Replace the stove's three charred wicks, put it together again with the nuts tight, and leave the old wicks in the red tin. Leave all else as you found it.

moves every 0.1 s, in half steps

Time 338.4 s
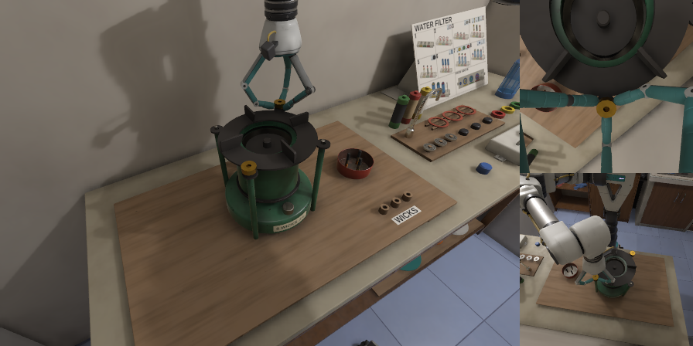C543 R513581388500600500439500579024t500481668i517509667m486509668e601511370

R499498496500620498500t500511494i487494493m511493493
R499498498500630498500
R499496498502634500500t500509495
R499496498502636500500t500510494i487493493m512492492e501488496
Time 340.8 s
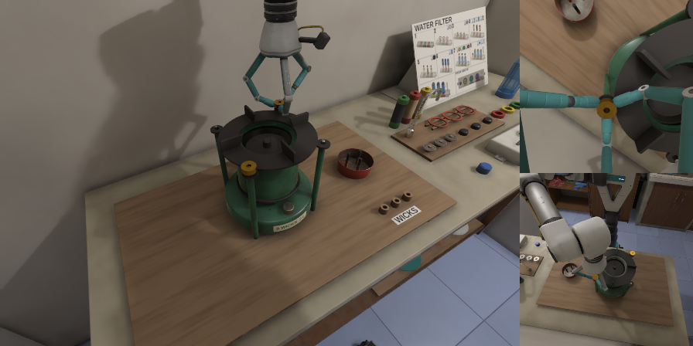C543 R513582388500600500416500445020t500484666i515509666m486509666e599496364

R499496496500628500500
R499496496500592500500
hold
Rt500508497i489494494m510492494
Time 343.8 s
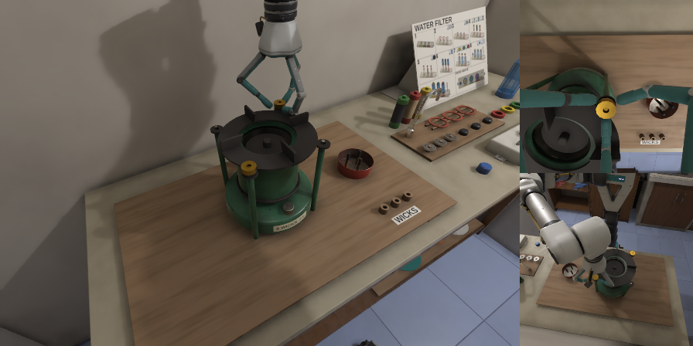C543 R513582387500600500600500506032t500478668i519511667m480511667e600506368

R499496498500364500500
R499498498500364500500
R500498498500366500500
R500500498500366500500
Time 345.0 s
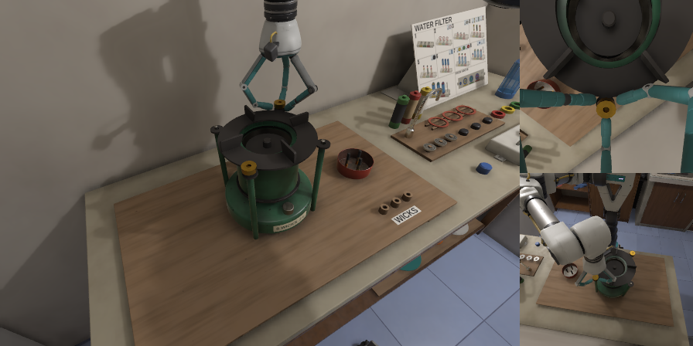C543 R513582388500600500425500566032t500478668i519511667m480511667e600513370

R500498498
hold
hold
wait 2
Rt500503500i498499500m502499500
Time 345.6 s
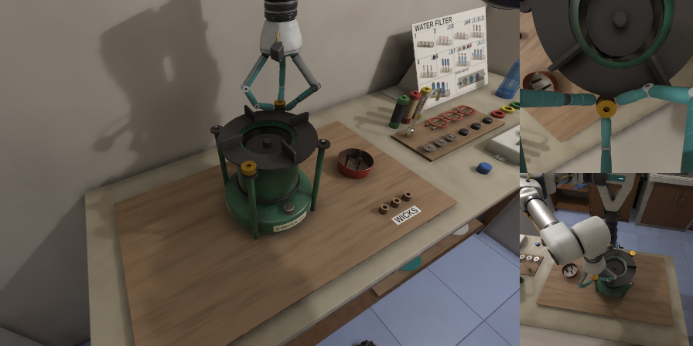C543 R513582388500600500421500561032t500478668i519511667m480511667e601513370

R499498496t500505500i496498500m504498500
Rt500505500i496498500m504498500
Rt500505500i496497500m504498500
Rt500499500i501500500m501500500
Rt500505496i494496496m506497496
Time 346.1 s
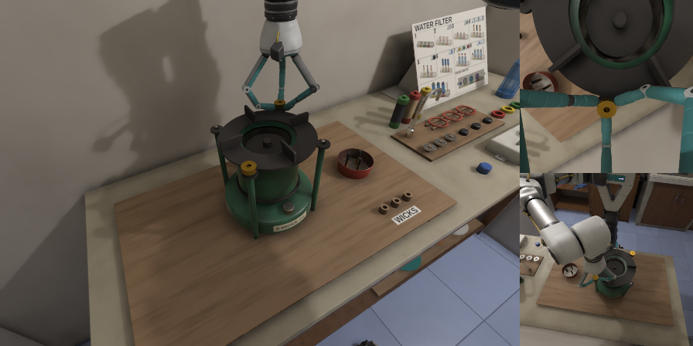C543 R513581388500600500421500561025t500482668i517510668m484509668e601513370

Rt500511493i487493493m512493493
Rt500515491i483490490m516490490
R499496498500506500500
R499496498500544500500
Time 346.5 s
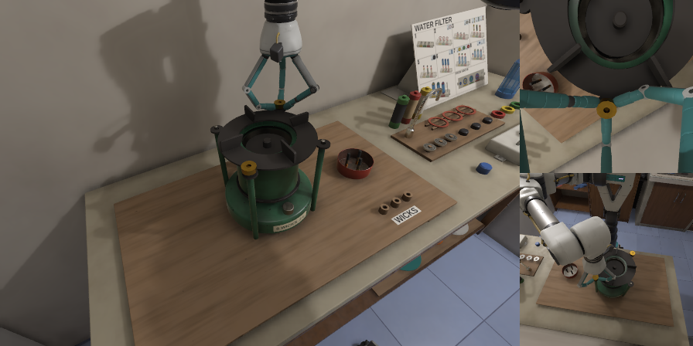C543 R513582388500600500422500563020t500484666i515509666m486508666e601513370

R499496498500588500500e499490498
R499496498500620500500
R499496498500632498500
R499496498500634500500
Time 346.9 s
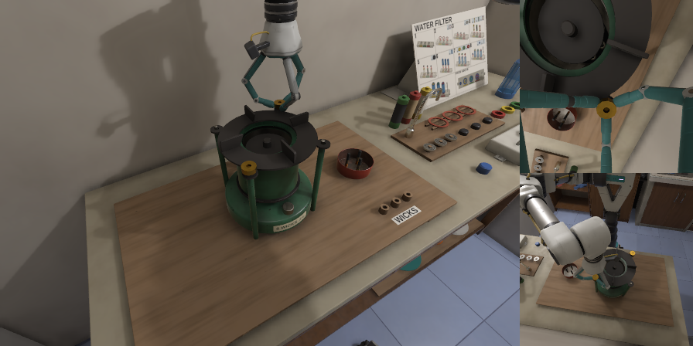C543 R513582387500600500480500598020t500483666i515509666m486508666e601511370

R499496498500636500500
R499496498500636500500
R499496498500636500500e495488495
R499496498500636498500
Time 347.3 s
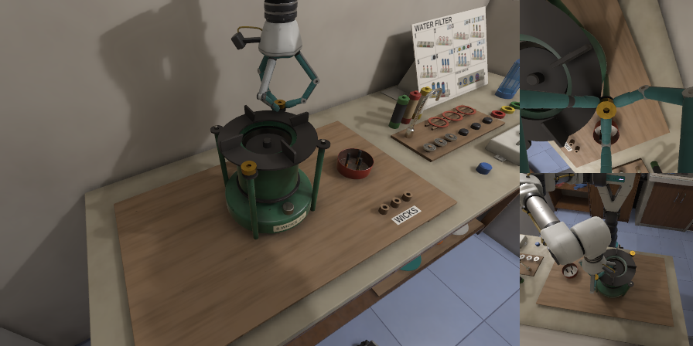C543 R513582387500600500557500582020t500484666i514509666m486508666e600510369

R500496498500636500500
R500496498500636500500
R500496498500636500500
R500496498500636500500e495484495
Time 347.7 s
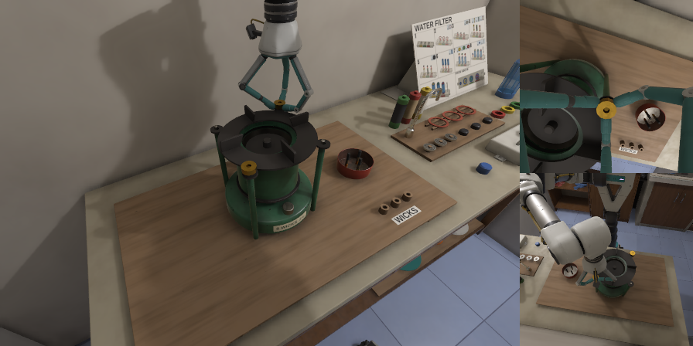C543 R513582387500600500599500515020t500484666i514509666m486508666e600507368

R500496498500636500500
R500496498502636500500
R500496498500636500500
R500496498500636500500
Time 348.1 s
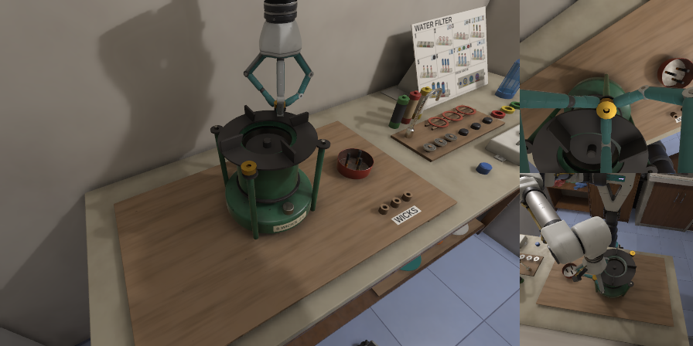C543 R513582387500600500579500439020t500484666i514509666m486508666e600504367

R500496498500636500500
R500496498500636500500e496484493
R500496498500634500500
R500496498500634500500
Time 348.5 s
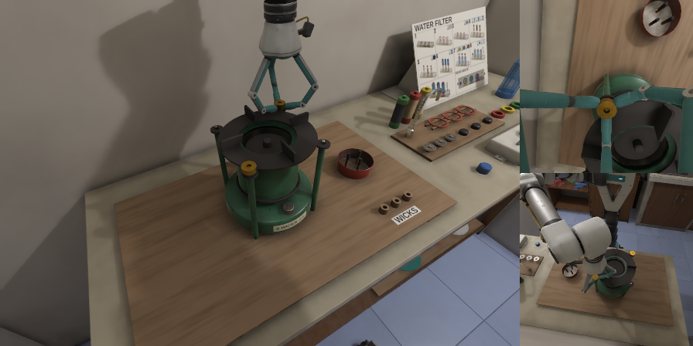C543 R513582388500600500510500401020t500484666i515509666m486508666e600501366

R500496498500636500500t500513494
R501496496500636500500
R501496496500632500500
R501496496500614500500e494482490
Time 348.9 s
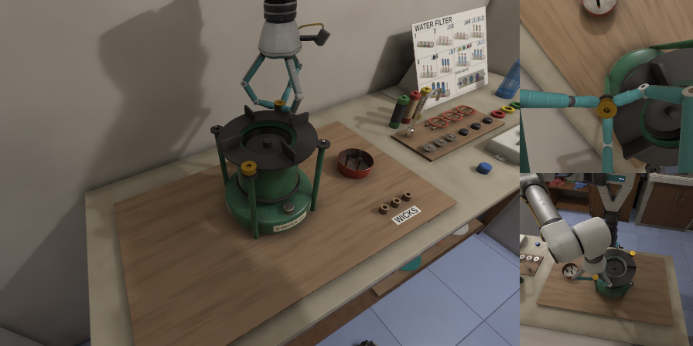C543 R513582388500600500436500423021t500484666i516507666m487511666e599498365

R501496496500588500500
R499496496500554500500t500512493i482495490m513487491
hold
Ri481497490m512485491
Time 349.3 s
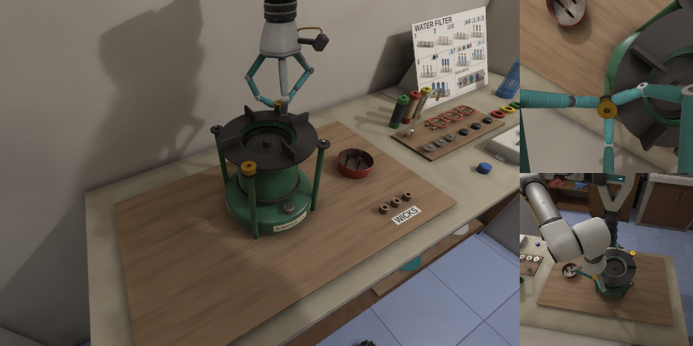C543 R513582388500600500416500446020t500484666i516505666m488511666e598496364

hold
Rm511484491
hold
Ri481498491
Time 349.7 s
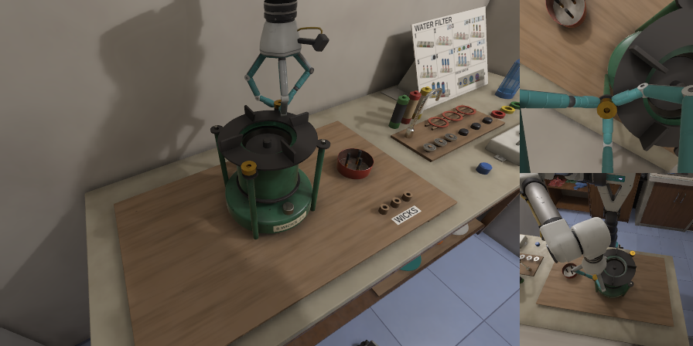C543 R513582388500600500416500446020t500484666i516506666m487510666e598496364

R499494496
hold
hold
R499494496500500500500t500506497i490498496m507492496
R499494496502498500500t500501500i500499500m501500500
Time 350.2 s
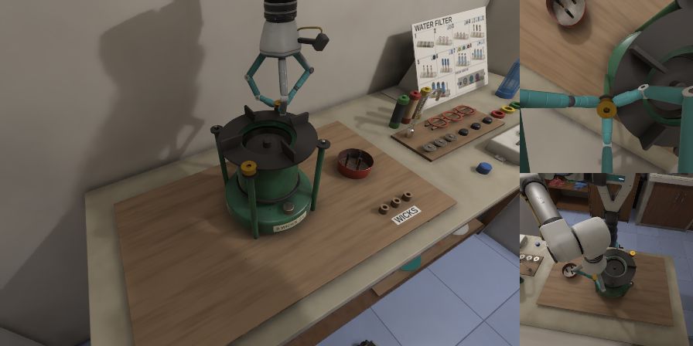C543 R513582387500600500416500446021t500483667i515508667m486510667e598496364

R499494496t500499500i501500500m500501500
R499492496500496500500t500499499m499500499
R499476496500498500500t500499499i501501499m498500499
R503456497t500498499i502502499m498500499
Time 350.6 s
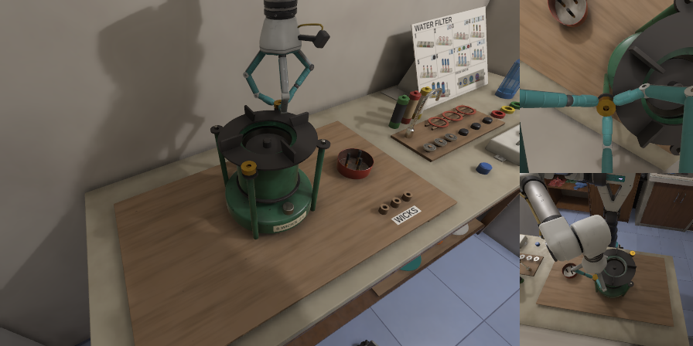C543 R513580387500600500417500444025t500481666i517508666m484511666e599495364

R517428498t500491500i507505500m492504500
R539410499500502500500t500491501i507505501m492504501
R571410503
R600424505500502500500
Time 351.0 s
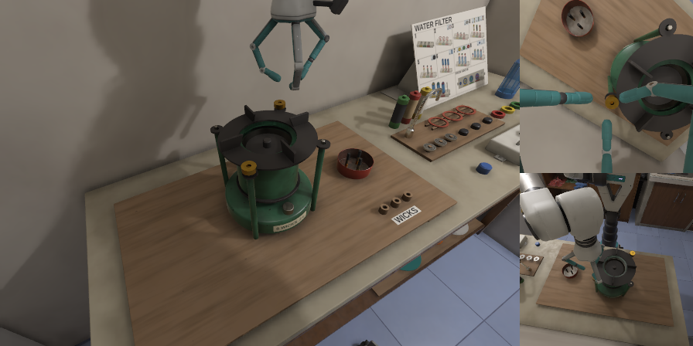C543 R521566388500600500416500445043t500472667i524513667m476515667e605489362

R614440505500502498500i500501500m499500500
R616448505
R596458502500502498500
R570468500
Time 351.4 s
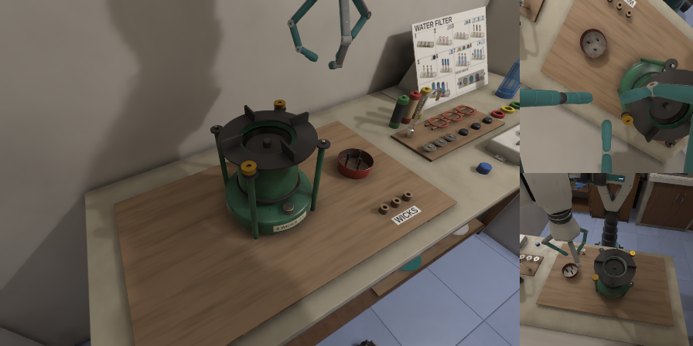C543 R540557389500600501416500446043t500472667i524514667m476515667e624484362

R539482499498502500500
hold
hold
R497498497500500498500
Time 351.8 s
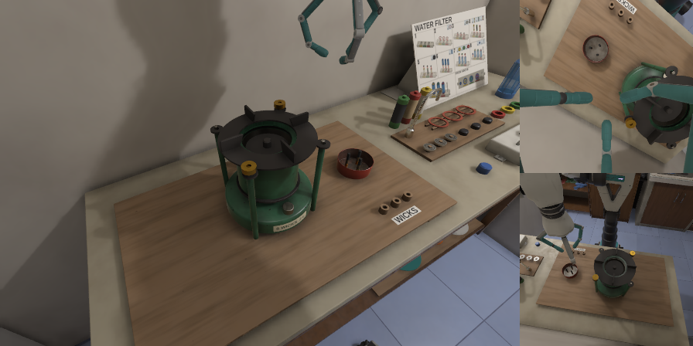C543 R543556389500600500415500447043t500472667i524514667m476515667e628484361

hold
R499498496
hold
hold
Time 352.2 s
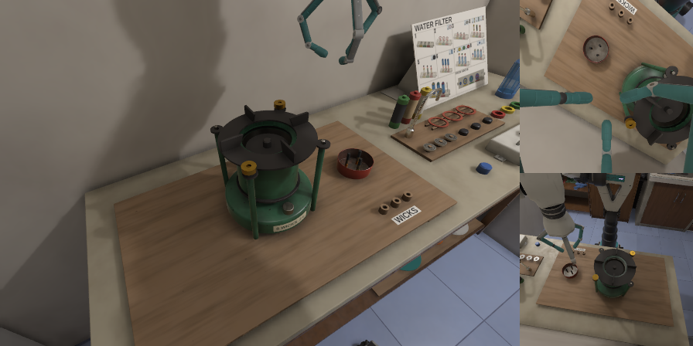C543 R543556389500600500415500447043t500472667i524514667m476515667e628484361

hold
hold
hold
hold
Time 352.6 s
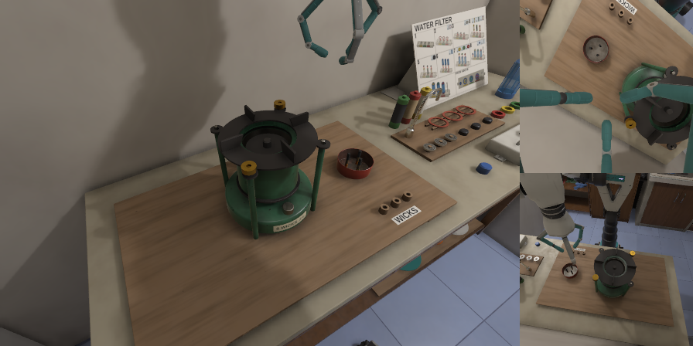C543 R543556389500600500415500447043t500472667i524514667m476515667e628484361

hold
hold
hold
hold
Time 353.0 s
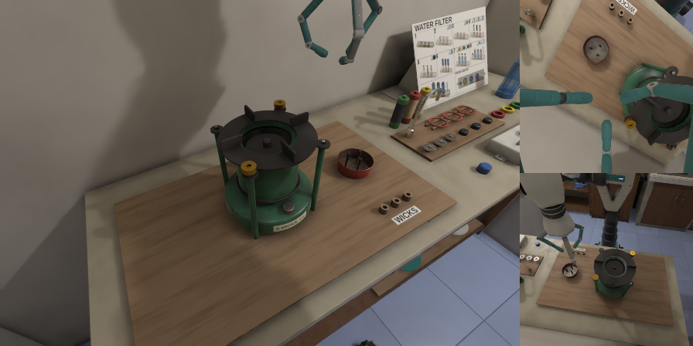C543 R543556389500600500415500447043t500472667i524514667m476515667e628484361

done
